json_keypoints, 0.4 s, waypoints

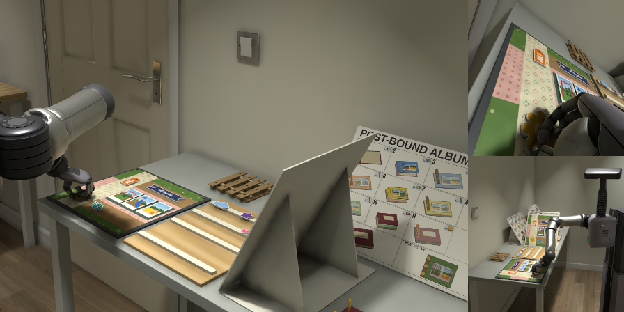R 509 54 807, 13 6 -99, 62 -79 4, 0, tips 15 33 88, 16 45 90, 6 36 60, -8 34 53. Base. Camera -723 -888 1509, 87 35 -35, 38 -92 3
{"arm": {"points": [493.8, 47.5, 925.7, 503.1, 62.1, 806.5, 515.4, 46.4, 807.2], "thumb": [14.9, 33.4, 88.1], "index": [16.1, 44.5, 89.5], "middle": [5.5, 36.4, 60.2], "ring": [-8.5, 34.3, 53.2]}, "base": [0.0, 0.0, 0.000]}

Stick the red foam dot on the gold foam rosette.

{"arm": {"points": [490.6, -0.9, 959.8, 497.4, 20.4, 840.5, 518.1, -8.7, 841.9], "thumb": [13.8, 18.3, 91.1], "index": [13.3, 60.4, 91.6], "middle": [5.5, 36.4, 61.4], "ring": [-8.5, 33.3, 55.1]}, "base": [0.0, 0.1, 0.000]}
